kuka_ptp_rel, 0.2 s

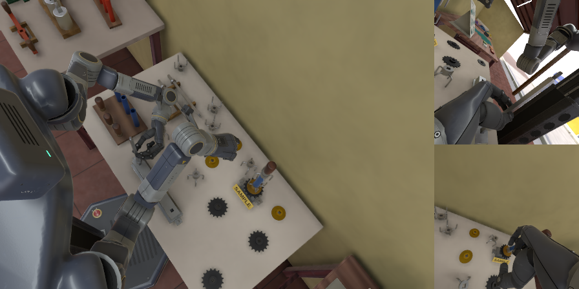R joints -59 43 23 93 -37 -98 21, 476 66 1014, 0 0 -100, 100 0 0, 25, tips 16 19 106, 17 74 107, 6 44 74, -10 40 66, -21 39 60. L joints 73 53 -117 69 133 -100 -40, 224 188 893, -93 -34 -13, -34 94 2, 5, tips 15 -37 124, 23 -57 126, 6 -58 125, -10 -43 56, -21 -40 54. Torso joints 620. Base. Camera 255 -243 1946, 22 33 -92, 94 -33 10

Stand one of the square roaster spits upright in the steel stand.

R: GRIP(24.2)
L: GRIP(0.0)
